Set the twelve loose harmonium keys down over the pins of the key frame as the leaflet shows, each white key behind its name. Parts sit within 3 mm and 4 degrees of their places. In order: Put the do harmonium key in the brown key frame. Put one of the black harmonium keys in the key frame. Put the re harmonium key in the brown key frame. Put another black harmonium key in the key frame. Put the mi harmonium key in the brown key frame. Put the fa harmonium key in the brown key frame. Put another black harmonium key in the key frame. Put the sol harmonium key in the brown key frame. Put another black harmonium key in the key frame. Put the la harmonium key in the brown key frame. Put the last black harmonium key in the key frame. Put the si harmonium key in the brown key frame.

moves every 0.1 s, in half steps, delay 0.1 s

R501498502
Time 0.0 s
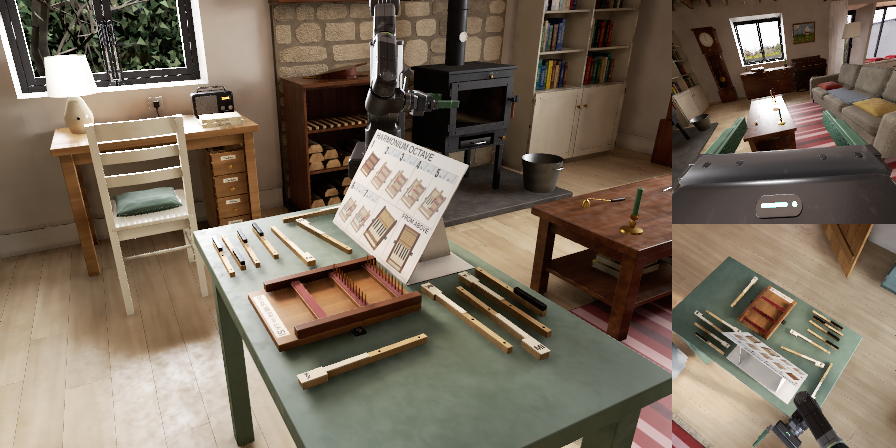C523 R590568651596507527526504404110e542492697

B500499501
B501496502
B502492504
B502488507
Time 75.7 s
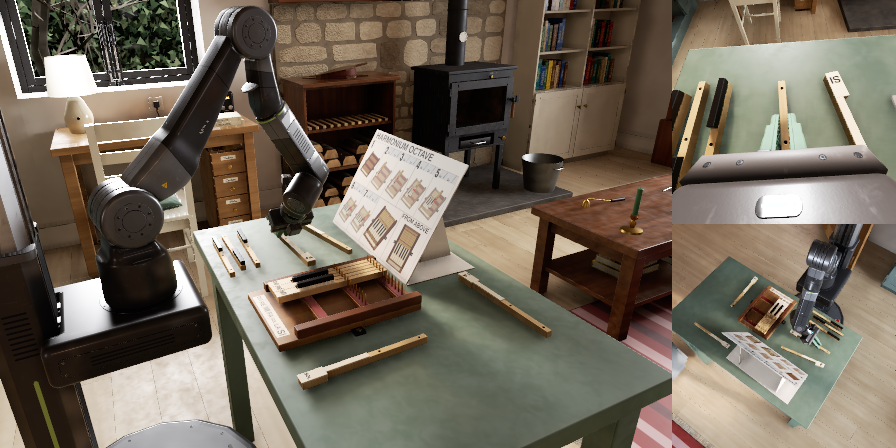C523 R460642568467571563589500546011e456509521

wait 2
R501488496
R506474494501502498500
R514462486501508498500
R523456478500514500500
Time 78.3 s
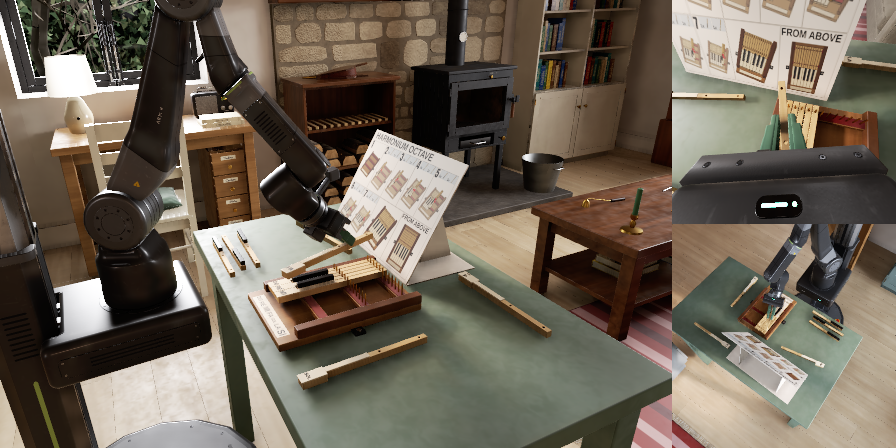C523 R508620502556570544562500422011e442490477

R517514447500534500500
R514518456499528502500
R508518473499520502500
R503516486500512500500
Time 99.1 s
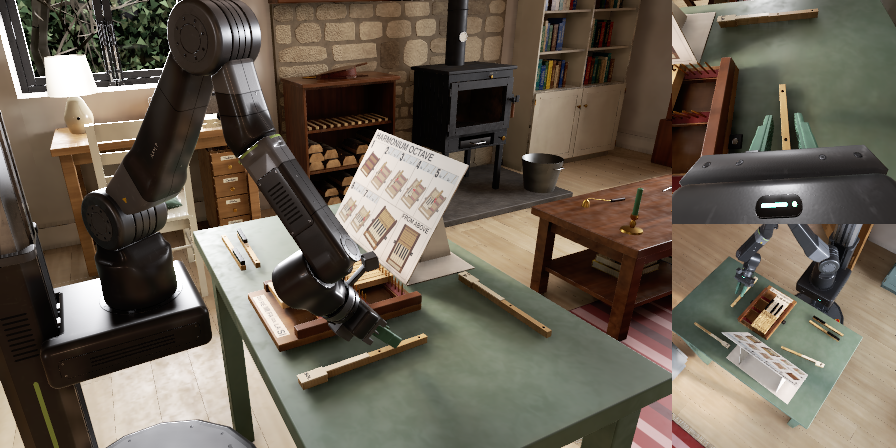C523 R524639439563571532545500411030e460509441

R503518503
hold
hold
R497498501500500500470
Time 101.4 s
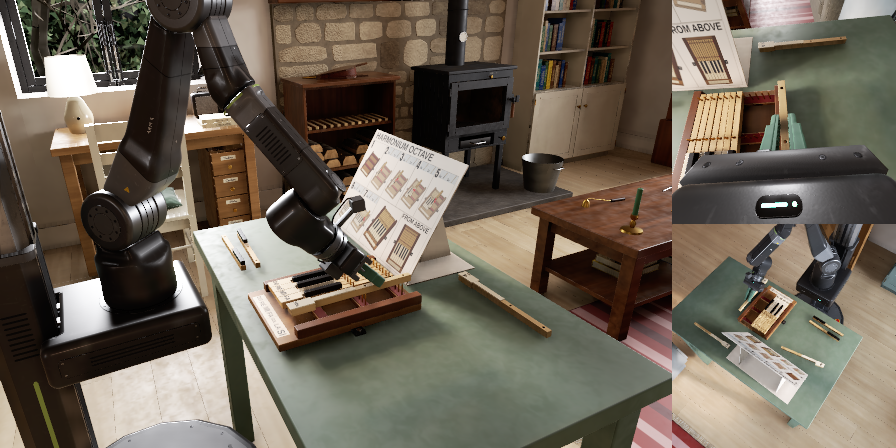C523 R519621468563571530543500410011e444492465

R483506577
R484518560
R491522537502500501500
R495522515
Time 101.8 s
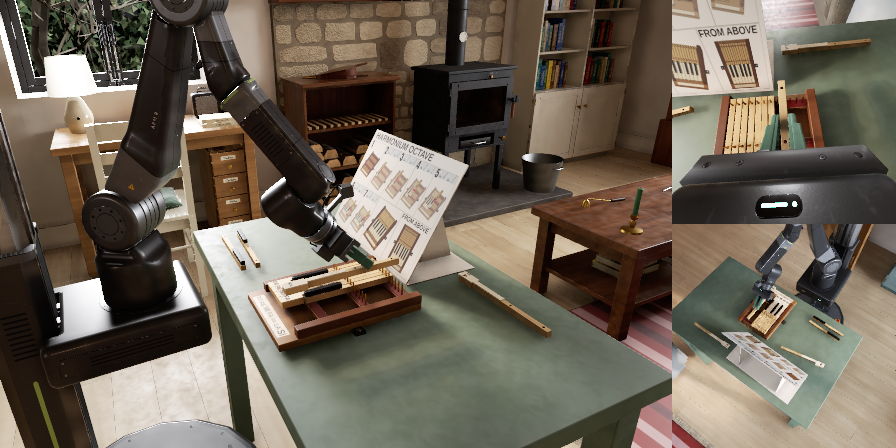C523 R515623483564571530542500409011e446493470

R497512503500500500500
hold
hold
hold
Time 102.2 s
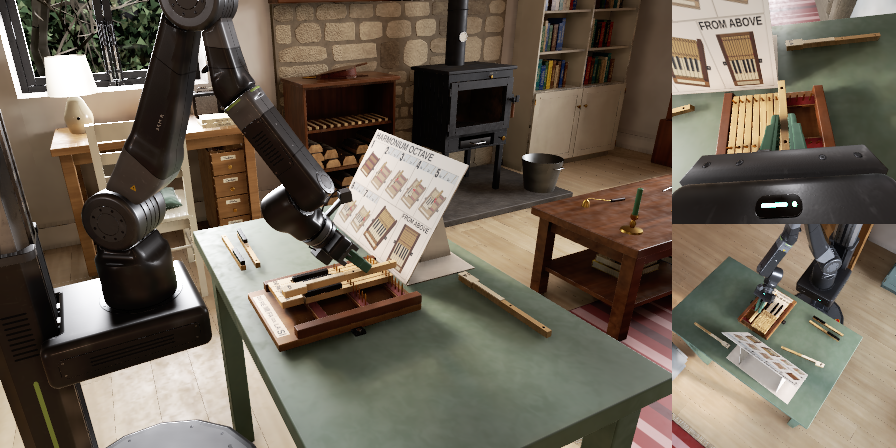C523 R515625484564571530542500409011e448494469

R497506501
R497514501
R498516499
R498514499
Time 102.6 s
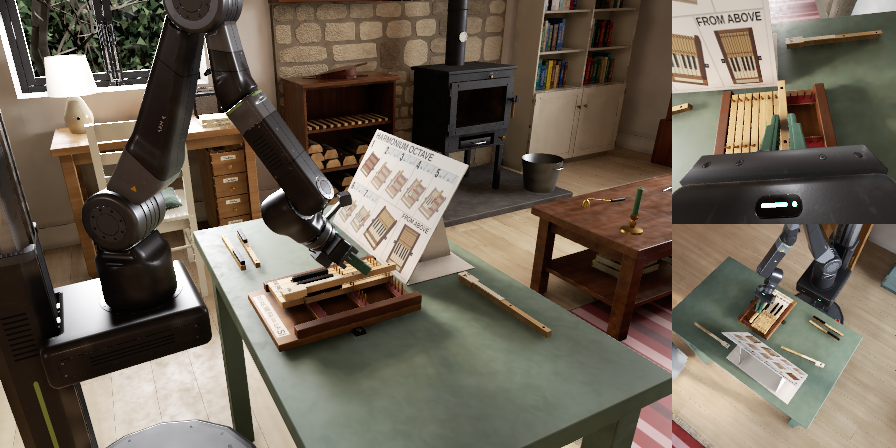C523 R515628484564571530542500409011e451495468

R497512501
R499512502
R499514502
R497516501
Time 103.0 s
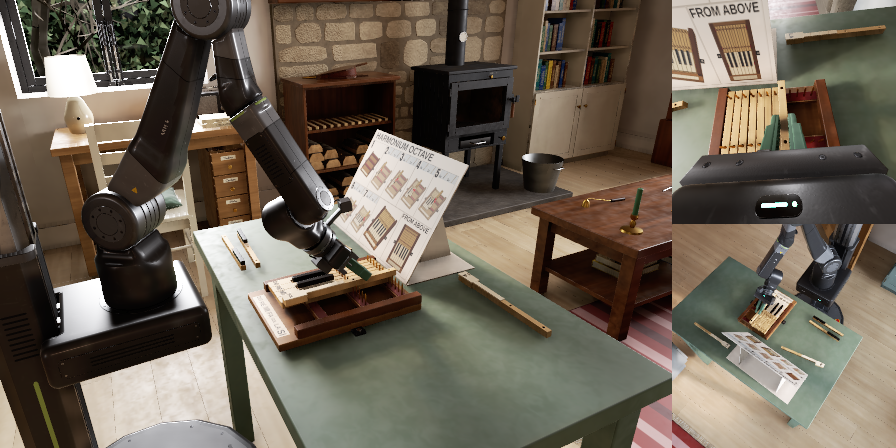C523 R515631484564571530542500409011e454498466

R497514501500502500500
R497512501
R497508501
hold
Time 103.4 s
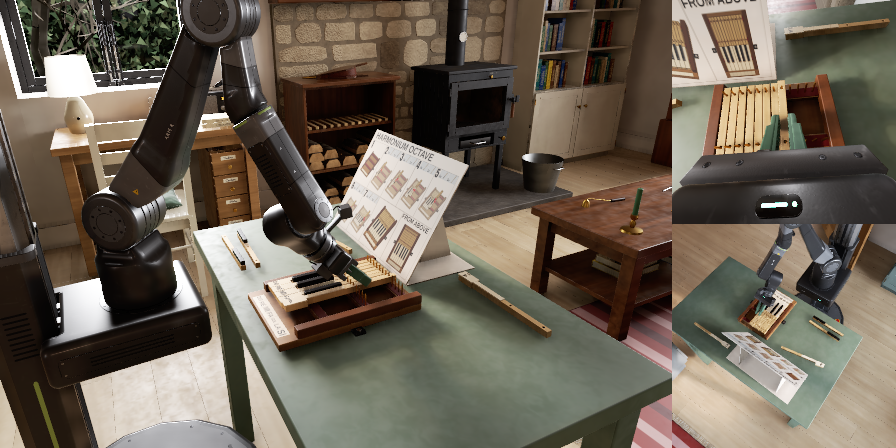C523 R515634484564571529541500409011e457500465

hold
R497498501500500500510
R498498499500500500506
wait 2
R497496503
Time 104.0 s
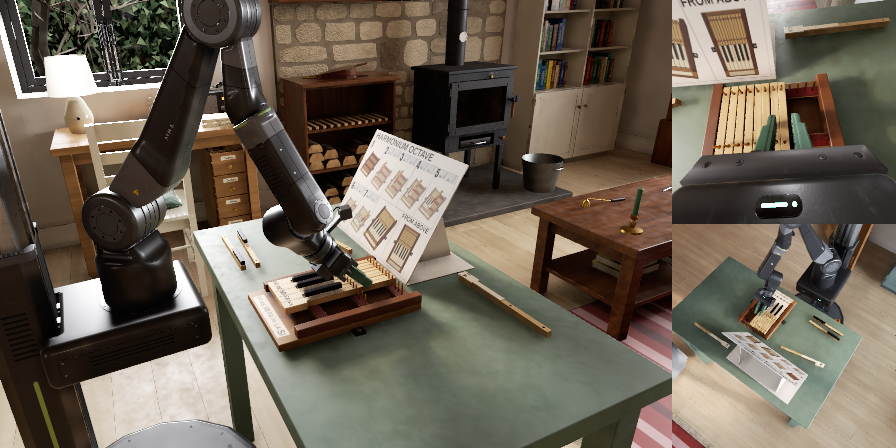C523 R515634484564571529541500409021e457500465

R494482504
R488466509500496500500
R468456523500486500500
R448454538499474497512
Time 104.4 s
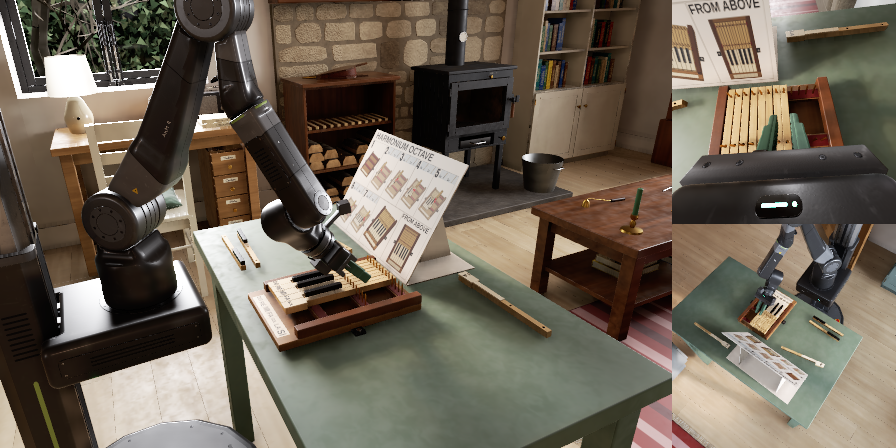C523 R513629486563571531544500410017e450495468

R424460556499458497500
R405470568498448499500
R397480573497444501500
R394488574499442502500
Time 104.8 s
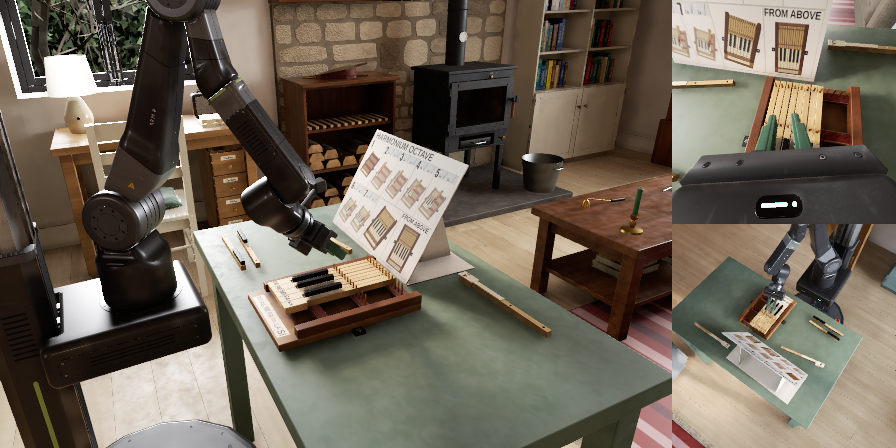C523 R495621498551571549571499429029e437488474

R393494572501440503500
R393500572499440502500
R391504571499438502500
R389506570501438503500
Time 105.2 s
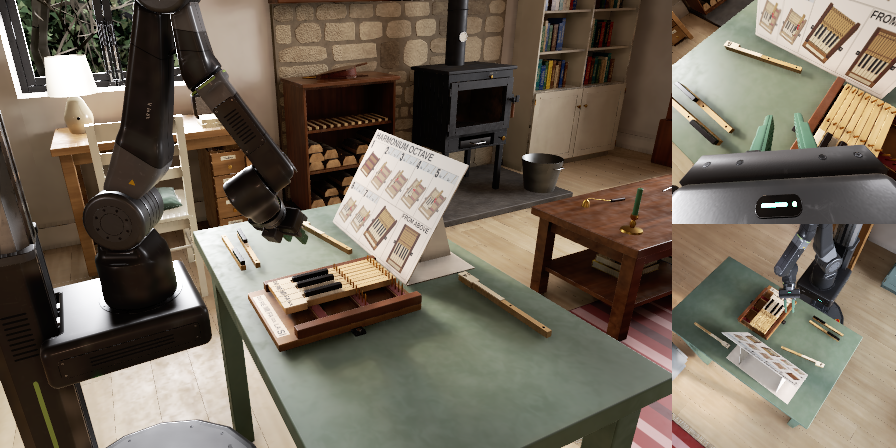C523 R471620514524571566594499467029e433487479

R390508568501438503500
R391514565502436501500
R402520558502440501500
R416524548502448501500
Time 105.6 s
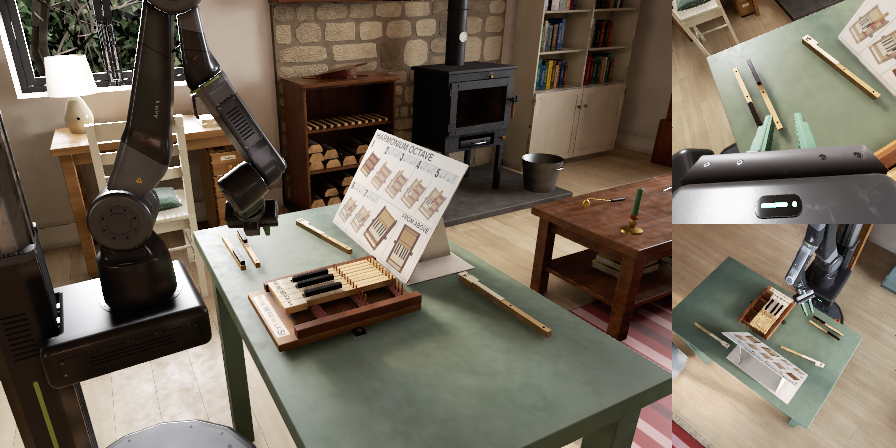C523 R447622528491571570599500514029e436488490

R439526533502458501500
R461526520500470500500
R482518508500484500500
R495506502
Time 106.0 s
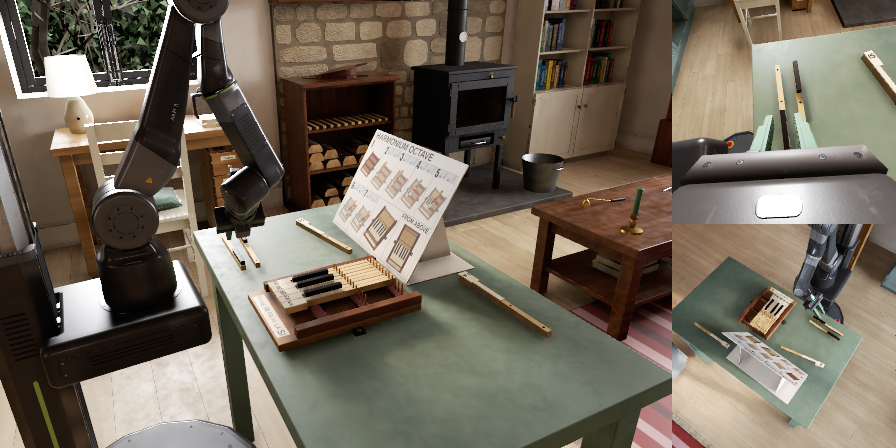C523 R436628534472571564591500540029e442492498

hold
hold
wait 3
R501500498
hold
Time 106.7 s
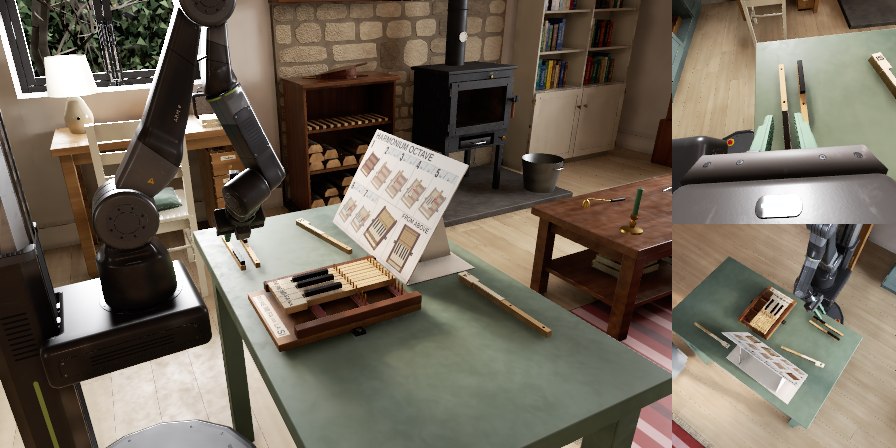C523 R436628534471571564591500541029e443493498

hold
hold
R495520509
R491538518500498500500
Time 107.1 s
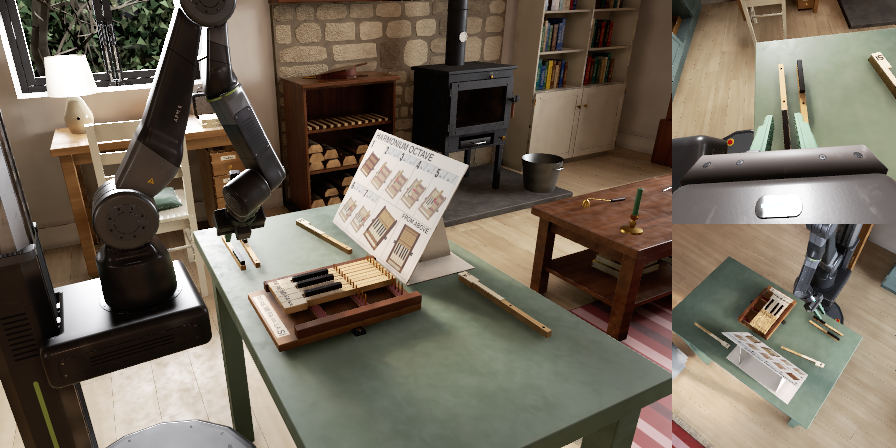C523 R435630535471571564591499541029e445494500

R493542519
R495538513
R495528507
R496518505
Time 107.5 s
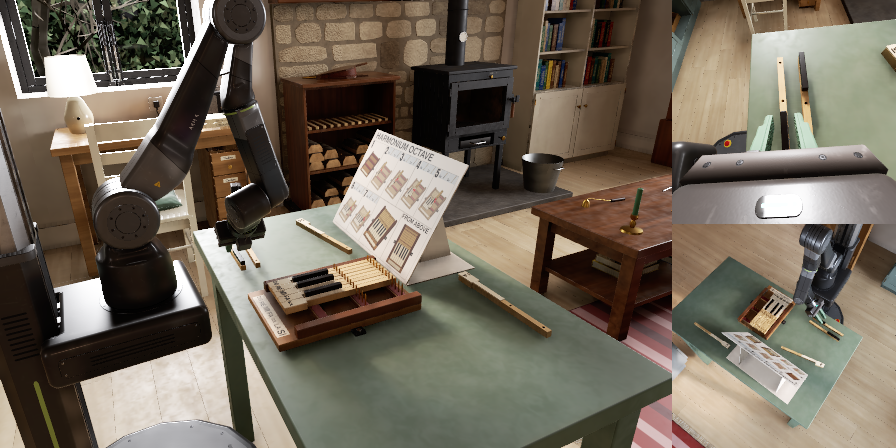C523 R434638538470571564591500542029e456502506

hold
R498502499
R499500497500500500471
hold
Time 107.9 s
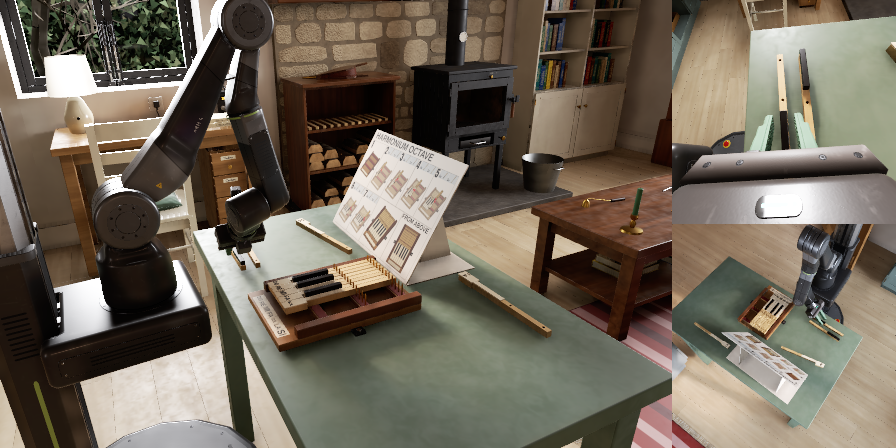C523 R434640538470571564591500542029e457504507

hold
hold
hold
hold
hold
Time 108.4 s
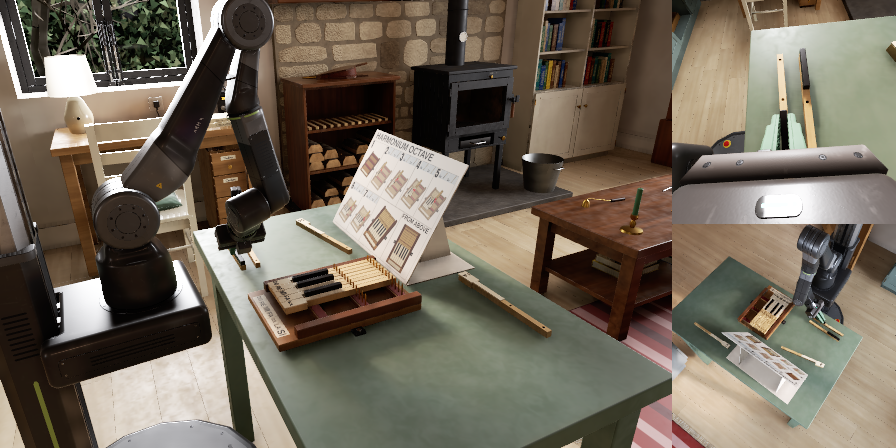C523 R434640538470571564591500542010e457504507

hold
R502486501
R505472498500502500500
R510458484500508500500
R521450471501516503500
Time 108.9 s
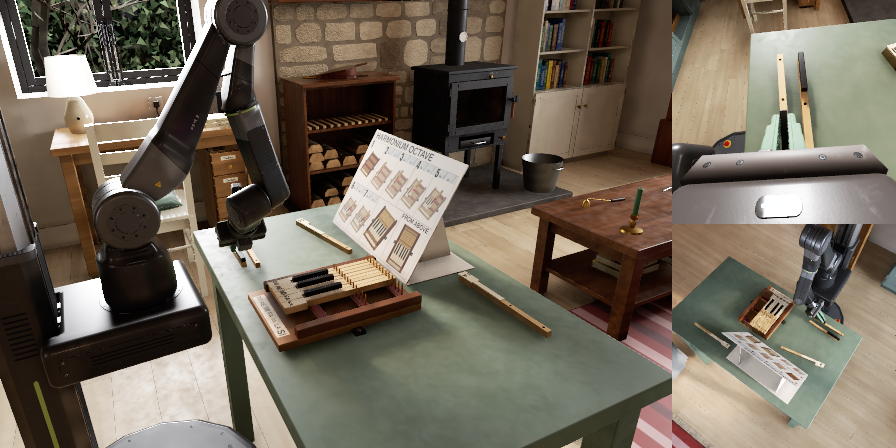C523 R435636538471571564591500541010e451498503

R544450456501528503500
R565454445500540500500
R578460433498550499500
R586466423498556499500
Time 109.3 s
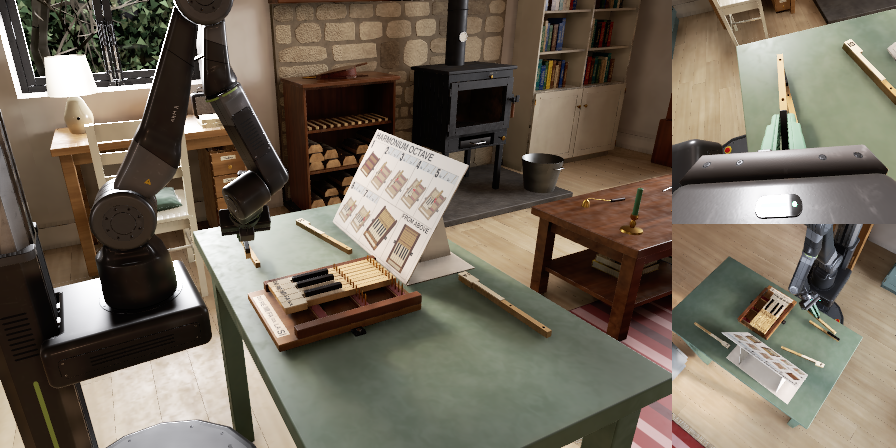C523 R447625527487571570599501517010e439489487

R587472419499558497500
R588478417499558497500
R588484415498558499500
R589486413498558499500
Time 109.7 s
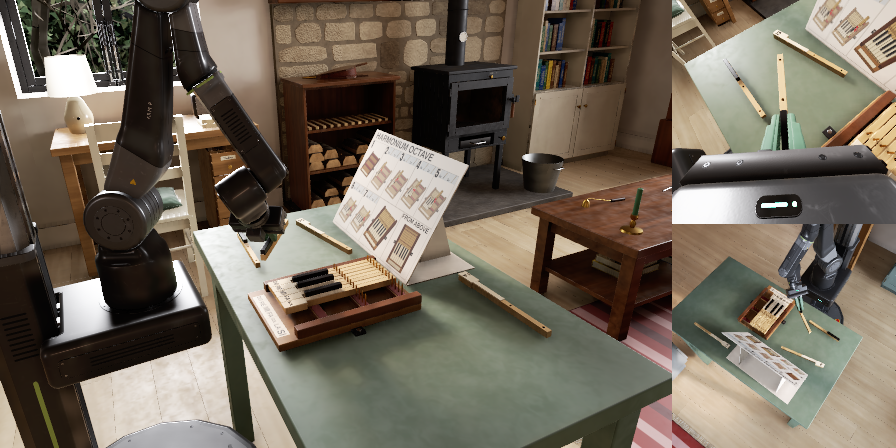C523 R466619509518571568596500473010e431486475

R587490413499558497500
R585494412499558497500
R583500413501560498500
R579506416501558498500
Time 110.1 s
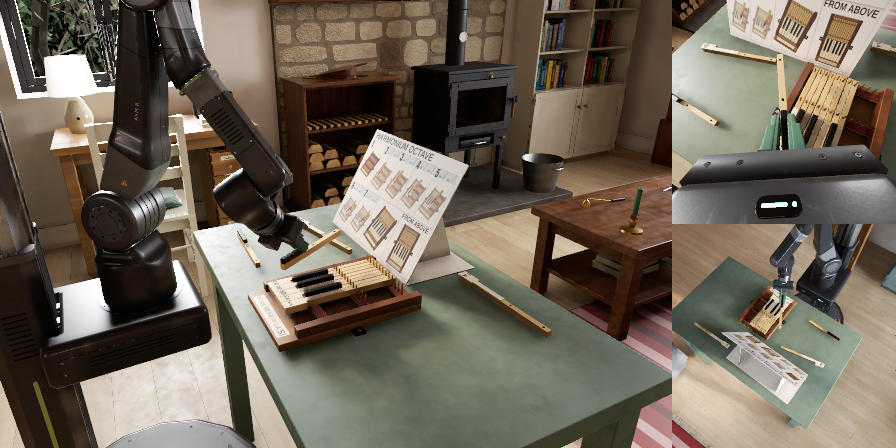C523 R485617490546571553576500435010e431486469

R566514428500552500500
R550520444498544499500
R533524463498532499500
R518524481500520500500
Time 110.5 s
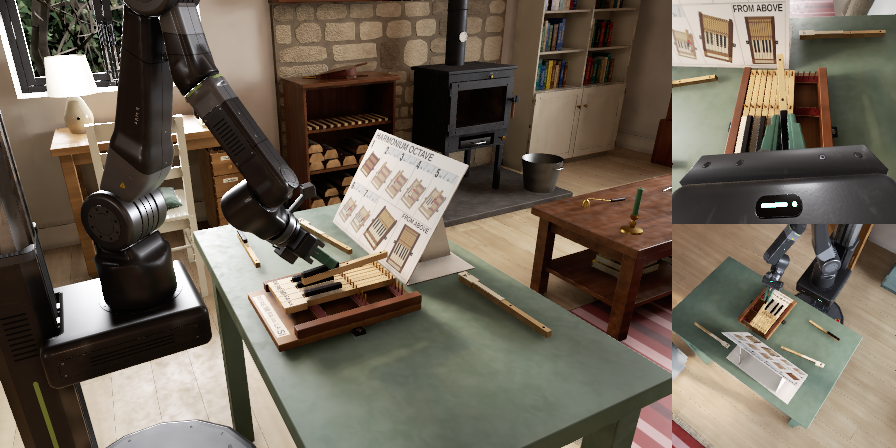C523 R499621475562571534548500412010e437489464

R507514492
hold
hold
hold
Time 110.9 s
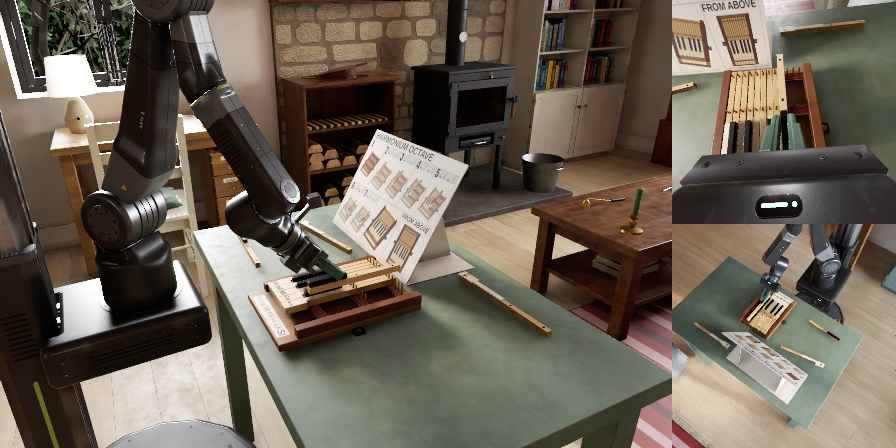C523 R500623474564571530542500409010e440490463

hold
hold
R499500504
hold
hold
R497498501
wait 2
R500506500
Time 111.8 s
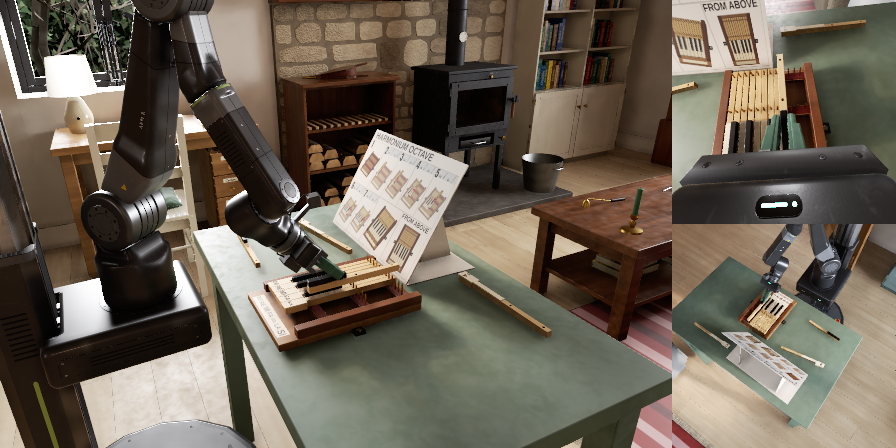C523 R500623474564571530542500409010e440490463

R500512500
R500514500
R498512499
R497514501
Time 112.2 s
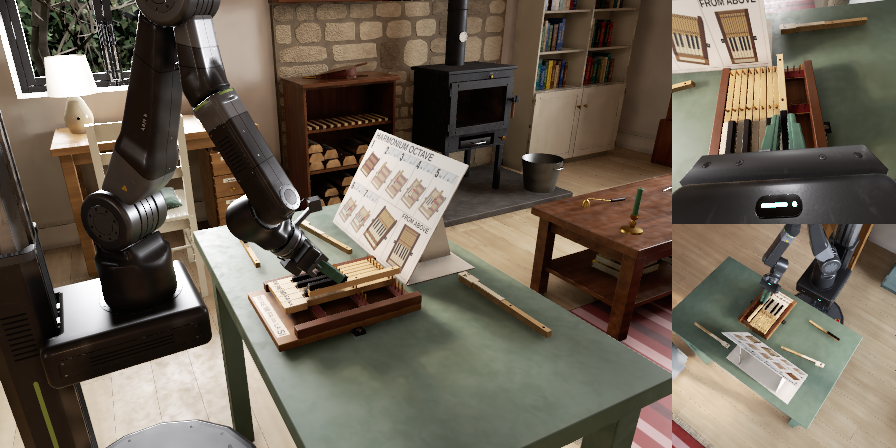C523 R500626474564571530542500409010e443492461

R499514502
R499514502
R497514501
R497516501500502500500
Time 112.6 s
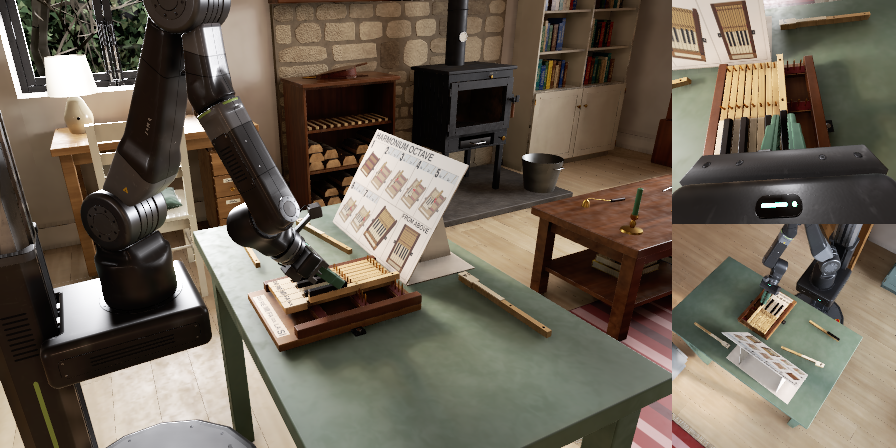C523 R500629474564571530542500409010e447495458

R497516501
R499512502
R499508502
hold
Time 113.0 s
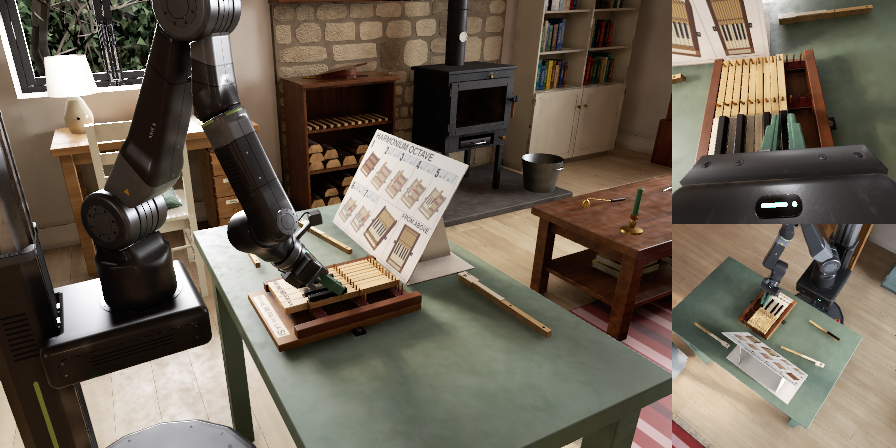C523 R500633474564571529542500409010e451497456

R497502501
hold
hold
R497502501500500500510
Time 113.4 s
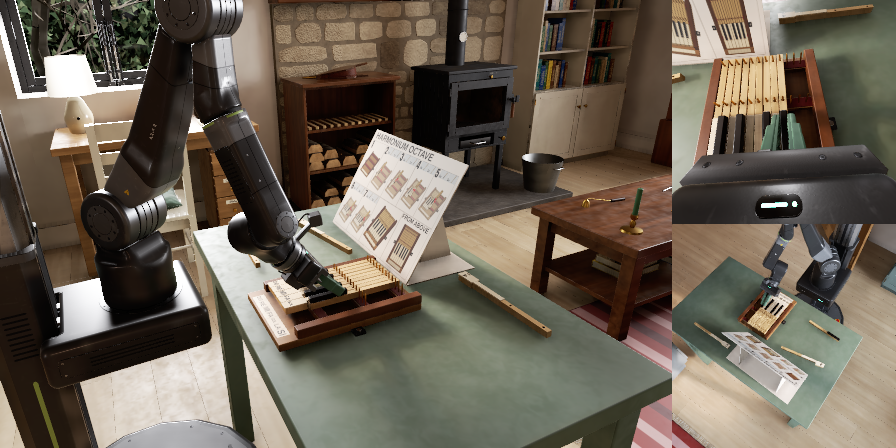C523 R500633474564571529542500409010e451497456

R497502501500500500507
hold
R499500502
R501490503498502499500
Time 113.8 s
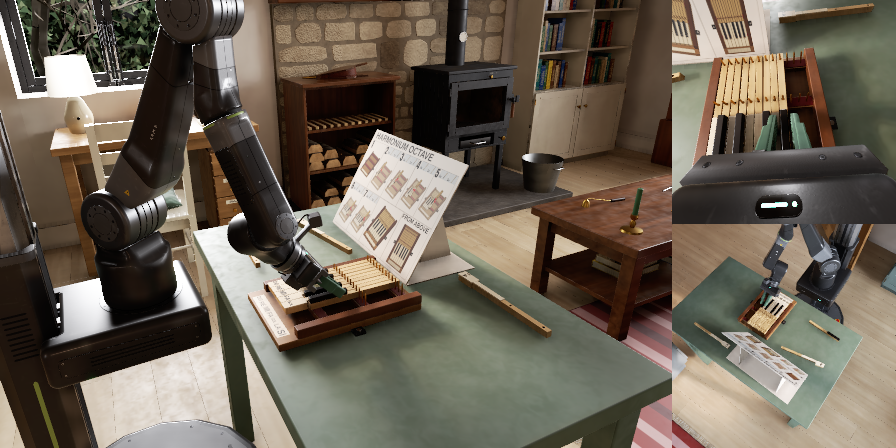C523 R500633474564571530542500409017e451498456

R508474503496504499500
R523462502498512499500
R546458496498524499500
R573460493500538500513
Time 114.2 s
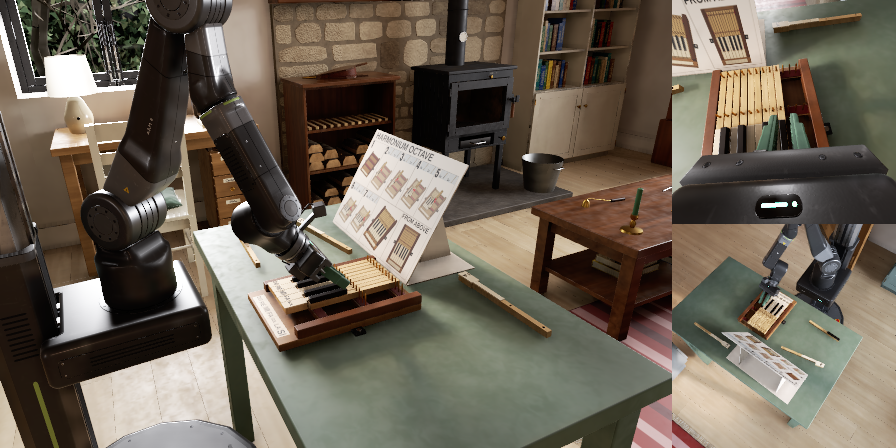C523 R506626474567571522532498405017e445493463

R594468492501548503500
R607478488499550504500
R609486487496546505500
R610492485495544502500
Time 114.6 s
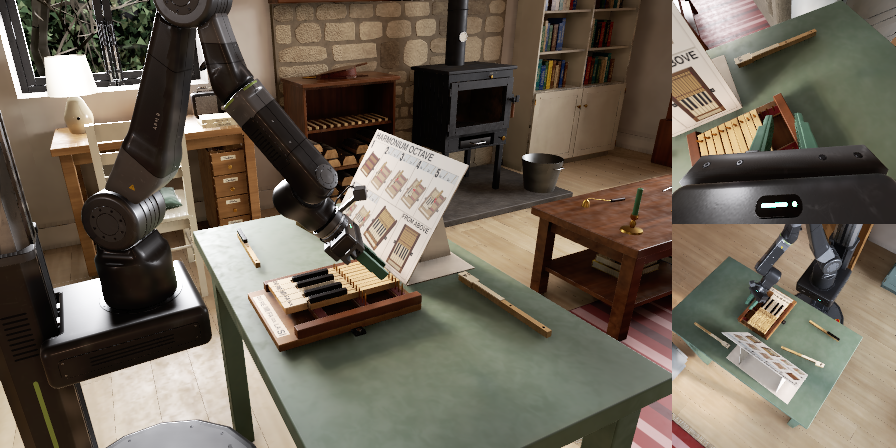C523 R529621471568573496496498400030e448494471

R611494483493544502500
R611496483496546501500
R607502486501550503500
R605506487505554504500
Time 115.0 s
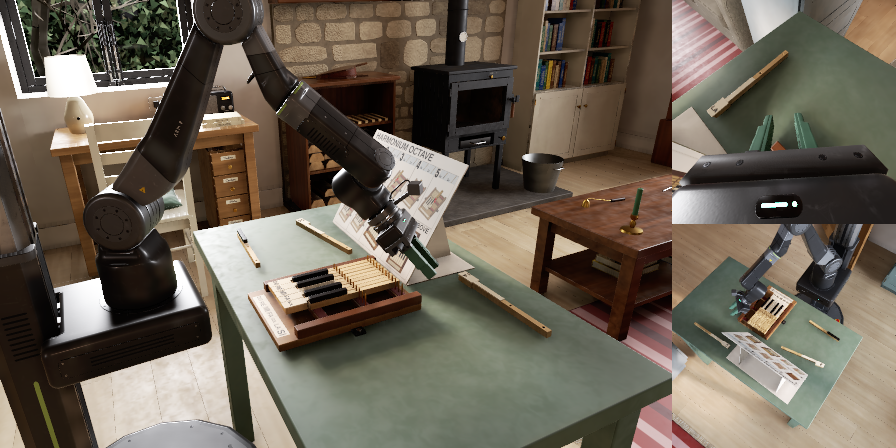C523 R554621468561574471462496408030e462502476

R604510489511556504500
R600510488514558507500
R595508490519556511500
R583514494519548511500
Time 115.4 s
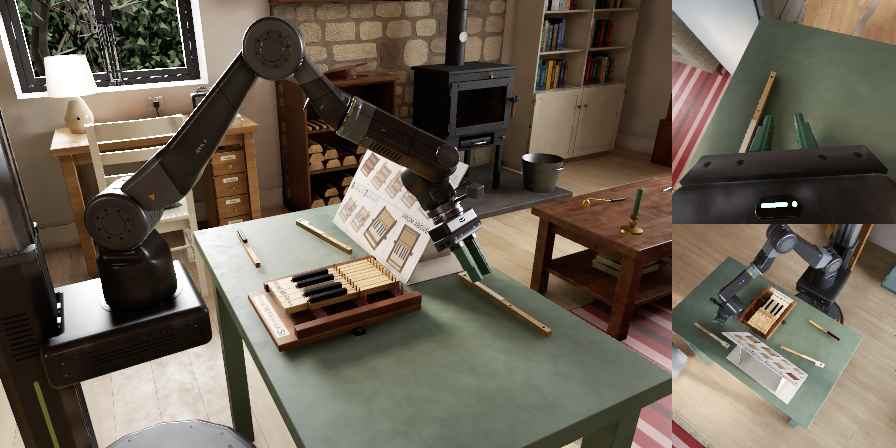C523 R577624466539582458426501433030e480519478

R571524492514538507500
R555528496507530505500
R538526501503526503500
R520518503501516503500
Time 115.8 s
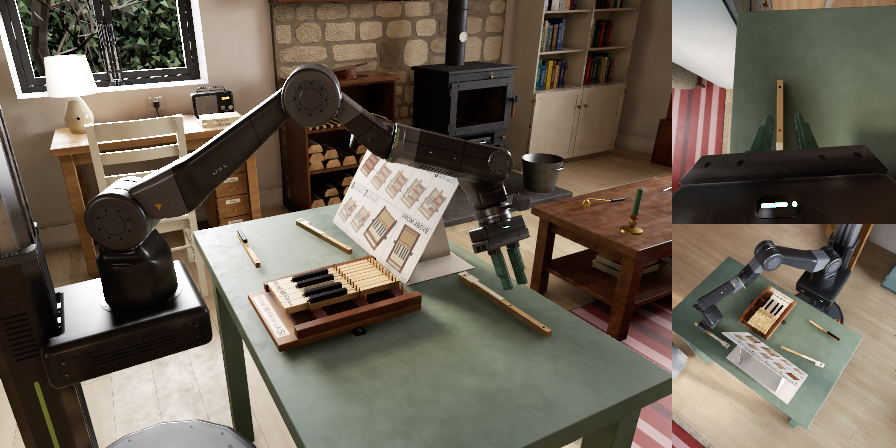C523 R590630465523587456411500454030e492538477

R506508502500506500500
hold
hold
hold
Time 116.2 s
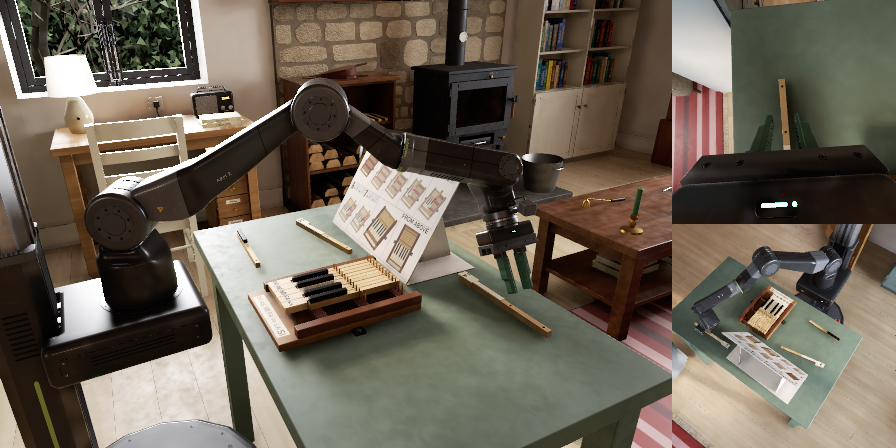C523 R591631465522587455410500457030e494541478

hold
hold
R498496499
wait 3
R499518497
R500538494500502500500
R501544492
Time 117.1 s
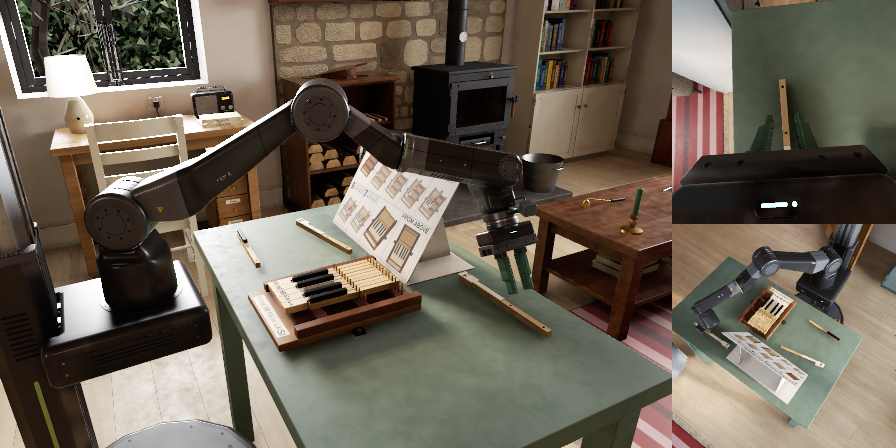C523 R591634465522587455410500457030e495543477

R502536494
R499528496
R499518496
R499506497
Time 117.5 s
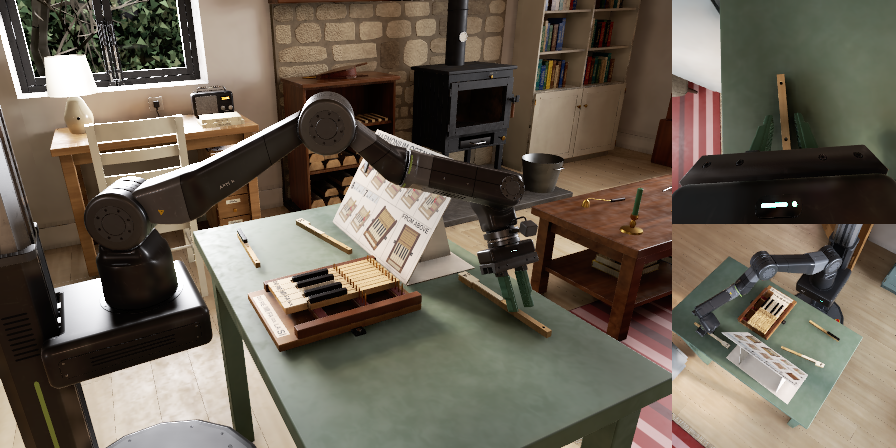C523 R592642464521587455410500457030e497548477

hold
R497498501500500500470
hold
hold
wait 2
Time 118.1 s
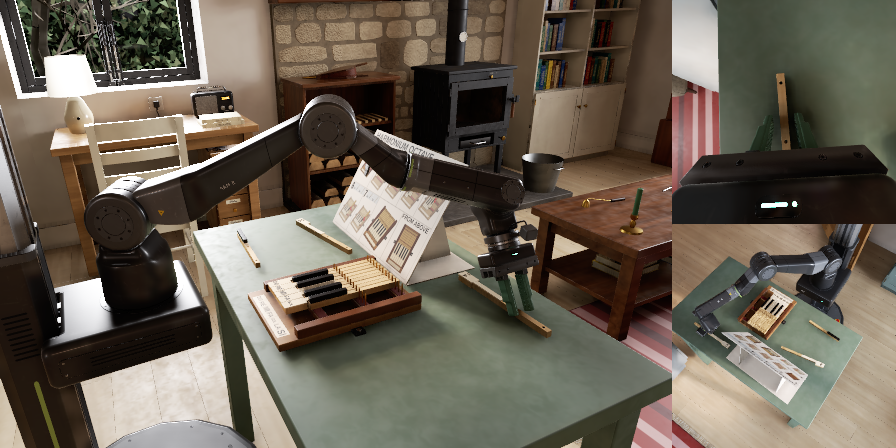C523 R592643463521587455410500457025e497548477

hold
hold
hold
R492488497499500497500
R487476495496498494500
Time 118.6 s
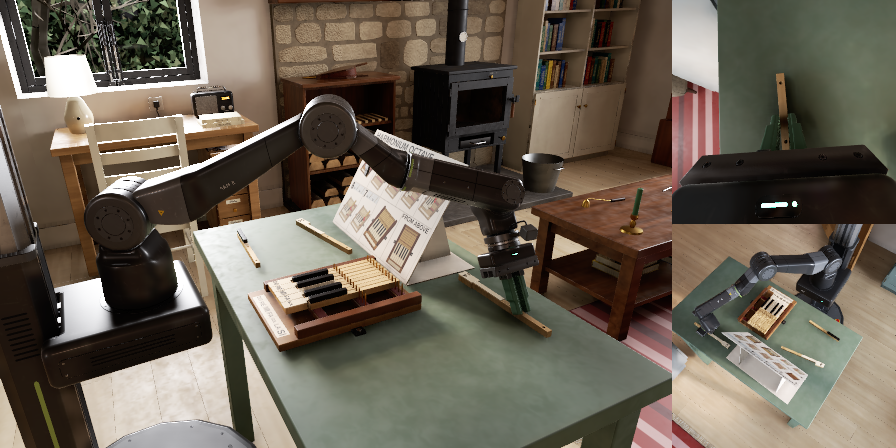C523 R592643463521587455410500457011e497547477

R475466487492496493500
R461462477486492493500
R452456468480486491500
R447448466477478487500
